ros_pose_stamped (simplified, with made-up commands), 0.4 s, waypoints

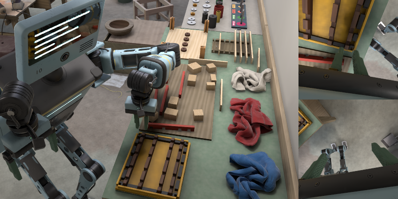R 414 -278 272, 0 0 -100, 0 -100 0, 110. L 437 151 92, 1 0 -100, -90 -43 -1, 23. Base. Camera 999 -546 930, -47 62 -62, 80 60 -1
right_pose: {position: {x: 0.4138, y: -0.2778, z: 0.2724}, orientation: {x: -1.000, y: 0.000, z: 0.000, w: 0.001}}
right_gripper: {position: 0.1100}
left_pose: {position: {x: 0.4366, y: 0.1506, z: 0.0918}, orientation: {x: -0.845, y: 0.535, z: -0.003, w: 0.004}}
left_gripper: {position: 0.0233}
base: {forward: 0.0000, left: 0.0000, turn_left: 0.000}

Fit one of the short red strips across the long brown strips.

right_pose: {position: {x: 0.4137, y: -0.2776, z: 0.2725}, orientation: {x: -1.000, y: 0.000, z: 0.000, w: 0.000}}
left_pose: {position: {x: 0.3747, y: 0.2919, z: 0.0905}, orientation: {x: -0.860, y: 0.510, z: -0.004, w: 0.003}}
base: {forward: 0.0000, left: 0.0001, turn_left: 0.000}
